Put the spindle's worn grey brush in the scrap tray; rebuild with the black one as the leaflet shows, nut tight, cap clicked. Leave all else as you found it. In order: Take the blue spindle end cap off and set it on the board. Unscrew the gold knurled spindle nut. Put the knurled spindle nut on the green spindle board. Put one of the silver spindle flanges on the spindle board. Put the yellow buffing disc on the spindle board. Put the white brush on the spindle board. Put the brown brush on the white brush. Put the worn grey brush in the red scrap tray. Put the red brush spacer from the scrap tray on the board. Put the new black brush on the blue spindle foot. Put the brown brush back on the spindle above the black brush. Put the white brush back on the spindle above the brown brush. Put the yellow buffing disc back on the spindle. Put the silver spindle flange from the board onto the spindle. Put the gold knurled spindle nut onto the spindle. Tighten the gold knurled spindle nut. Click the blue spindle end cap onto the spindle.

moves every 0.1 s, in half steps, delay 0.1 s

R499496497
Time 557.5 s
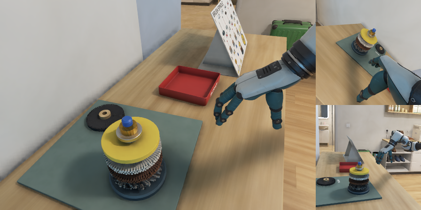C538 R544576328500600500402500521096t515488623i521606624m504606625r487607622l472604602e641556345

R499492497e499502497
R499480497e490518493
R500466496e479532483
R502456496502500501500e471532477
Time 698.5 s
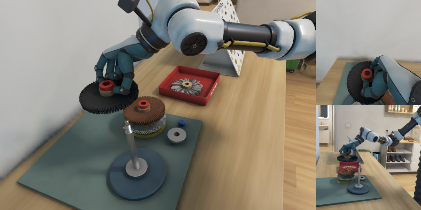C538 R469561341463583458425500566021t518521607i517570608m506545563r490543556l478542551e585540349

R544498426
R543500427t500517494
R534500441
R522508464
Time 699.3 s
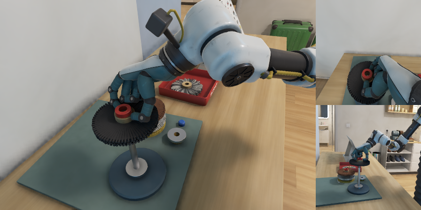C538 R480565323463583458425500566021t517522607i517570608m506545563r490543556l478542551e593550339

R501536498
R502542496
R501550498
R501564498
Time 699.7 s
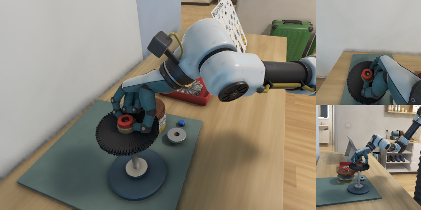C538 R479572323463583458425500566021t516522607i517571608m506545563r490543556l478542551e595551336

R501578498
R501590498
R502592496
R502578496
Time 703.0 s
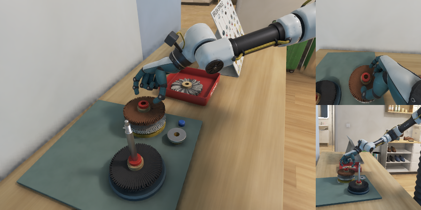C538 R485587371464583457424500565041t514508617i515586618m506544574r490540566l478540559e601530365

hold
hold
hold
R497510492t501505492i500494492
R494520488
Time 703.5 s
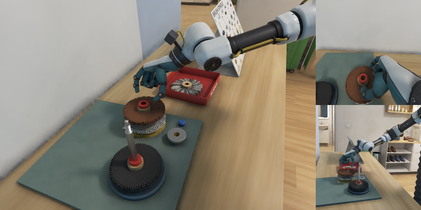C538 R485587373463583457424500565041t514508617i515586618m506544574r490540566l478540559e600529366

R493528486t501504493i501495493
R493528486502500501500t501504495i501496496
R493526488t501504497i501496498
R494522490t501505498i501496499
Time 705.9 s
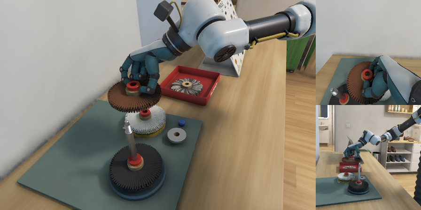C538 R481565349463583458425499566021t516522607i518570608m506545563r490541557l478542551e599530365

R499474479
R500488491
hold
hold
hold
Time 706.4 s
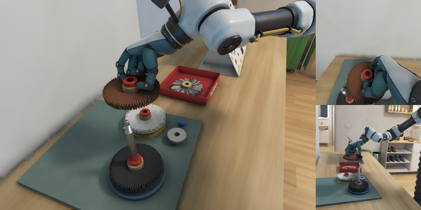C538 R481561345463583458424500565021t517522607i518570608m506545563r490542556l478542551e597530365

R499496479
R498496457
R497498428
R494500413
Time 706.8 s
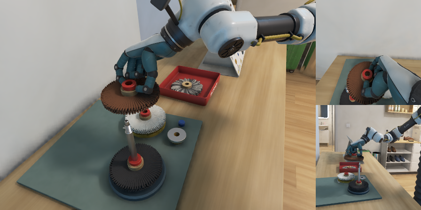C538 R480561340463583458424500565021t517522607i518570608m506545563r490542556l478542551e596533361

R494500415
R496500434
R498508462
R499518484
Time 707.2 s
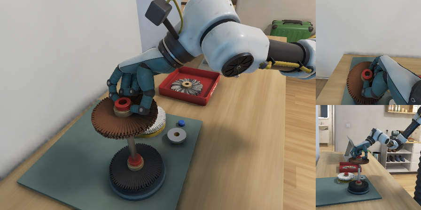C538 R479561324463583458424500565021t517522607i518570608m506545563r490542556l478542551e592547343

R502522496
R503522499
R504530497
R502540496
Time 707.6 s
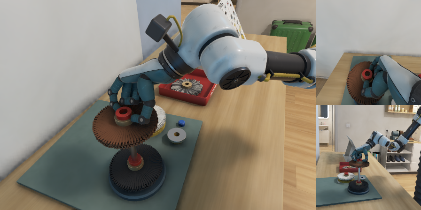C538 R479567324463583458424500565021t517522607i518570608m506545563r490542556l478542551e593550339

R501546498
R501552498
R501570498
R499582497
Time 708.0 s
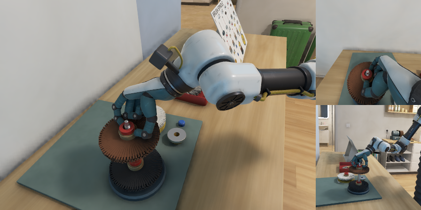C538 R479577324463583458424500565021t517521607i518570608m506545563r490542556l478542551e595552336

R499580497
R499562497
R501538498
R501524498
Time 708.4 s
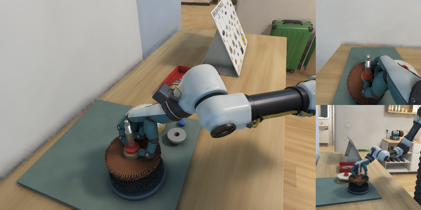C538 R479593324463583458424500565021t516521607i518570608m506545563r490542556l478542551e597555330

hold
hold
R501498498
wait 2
Rt501509497i501492497
Rt499500500i500499500
Rt500498500i500502500
Rt498495500i500504500
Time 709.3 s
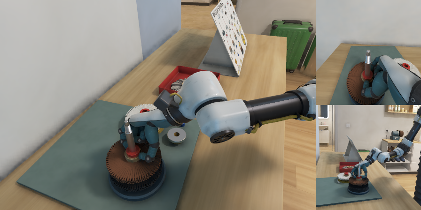C538 R479595324463583458424500565021t516521607i517570608m506545563r490542556l478542551e597555329

Rt498490504i498512503m500499503r500499502l500499501
R500496500t498486511i498514509m500499506r500497503l501498505
R509486509t500491509i499509508r500499506l500499504
R520478518t497495506i499506507m500500506r500499504l501498504
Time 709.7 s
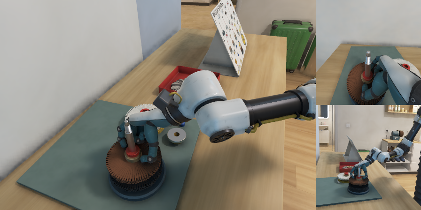C538 R479594324463583458424499565038t516511614i516583615m506544567r490540559l478540553e597555329

R530468534t498497502m500500506r500500503l500499504
R531458546500500500500t499499501i499501501r500500502l501499504
R525470558t501501500i500499499r500500502l500500503
R514490569m500500501r500500502
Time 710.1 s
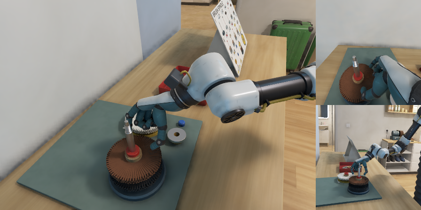C538 R485588332463583458425500566043t514507618i515586619m506544573r490540563l479539558e602552339

R505506582r500500502l500500501
R500516593t500500499r500500502
R500518598
R499518597
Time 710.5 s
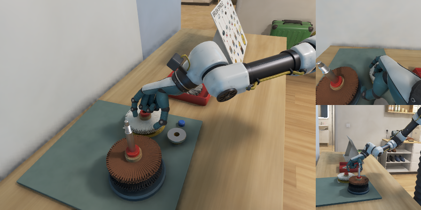C538 R486591350464583458424500565041t515508617i515586618m506544574r490540565l478539559e603543353

R500518593
R499516586
R500510566
R501506545
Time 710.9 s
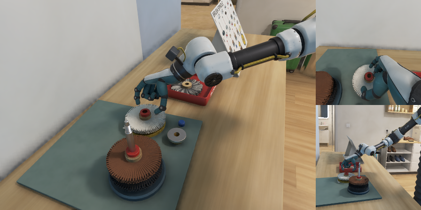C538 R485595369463583457424500565041t515508617i515586618m506544574r490540566l478539560e601537359

R501502521
R502498505
R501496498
hold
hold
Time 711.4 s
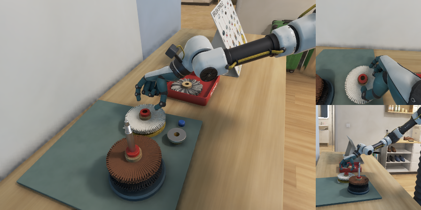C538 R485596373463583458424500565041t515508617i515586618m506544574r490540566l479539560e599535361

hold
R499508493t500503497i500495493
R494520488t500505492
R492526485i500495493
R491528487t501504493i501496495
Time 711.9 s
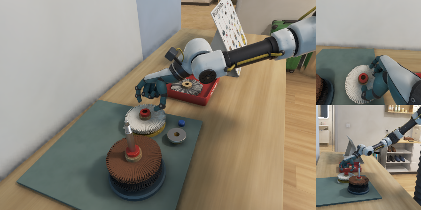C538 R485598373463583458424500565036t515511614i515581612m506544574r490540566l479539560e598537358

R493526488t501504497i501496497
R494522488t502506498i501496498
R497516492t501505499i501495500
R496508494t501505499i501495500
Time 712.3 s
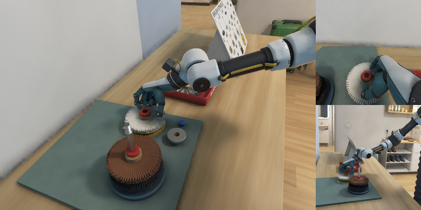C538 R483604370463583458424500565028t516517607i516576608m506544574r490540566l479539560e594541353

R500504496t500504500i500495500
Rt499498500i500495500
Rt499500500i500497499
Rt500507498i501492497m500500498r500501498l500501498
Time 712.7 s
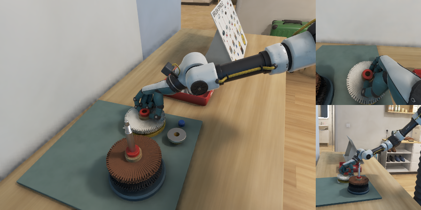C538 R482606370463583458424500565022t516521607i517571608m506544574r490540566l479539560e593541351

R502496496t501515496i502489495m500500497r500500497l501500497
Rt502515495i502487494m500500497l501501497
Rt502516495i503485494m500500497r500500497l501501497
R501492498t502517495m500500497r500500497
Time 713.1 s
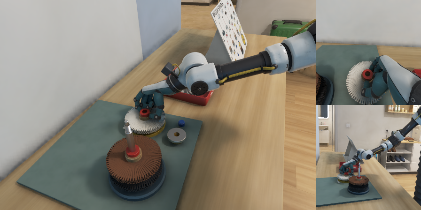C538 R483606370463583458424500565021t516521606i517570607m506544571r490540563l479539557e593541351

R502476496m500500497l500500498
R501456494i502484493m500500497r500500497l500500498
R500434480
R499416464m500500497r500501497l500501498
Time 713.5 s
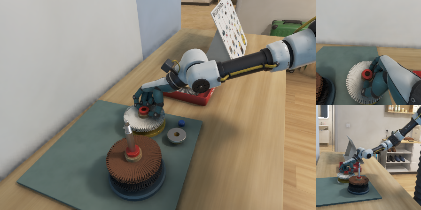C538 R482602369463583458424500566020t516522607i517570608m506544568r490540560l479540554e595540353

R498406448
R497404441m500500497l500501498
R495406440m500501498r499501499
R495410440
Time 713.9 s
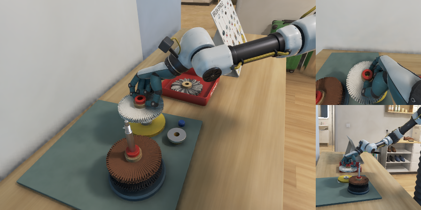C538 R482584360463583458425499566020t516521607i517570608m506544565r490541557l478541552e599535360

R496412443
R496416447t502517493m500501499r500501499
R497434459
R499452469
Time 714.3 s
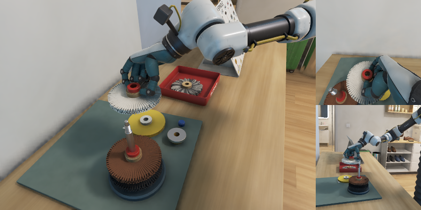C538 R481566349463583458425500566021t516522607i517570608m506545563r490542557l478542551e598531364

R500474482
hold
hold
hold
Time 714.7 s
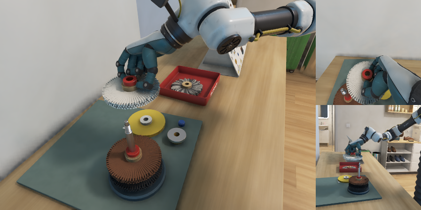C538 R480560345463583458425500566021t517522607i517570608m506545562r490542556l478542551e597530365

hold
R499496478
R499498455
R497498428
R495500412
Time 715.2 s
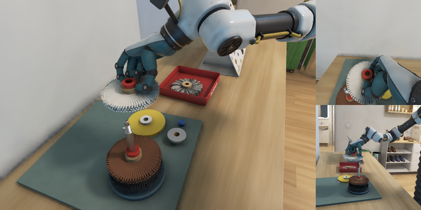C538 R480561341463583458424500566021t517522607i517570608m506545562r490542556l478542551e596534361

R495500416
R496502434
R497510463
R501518485
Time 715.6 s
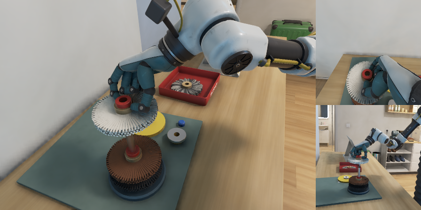C538 R479561325463583458424500566021t517522607i517570608m506545562r490542556l478542551e592547343

R503522495
R504526497
R501532498
R501540498
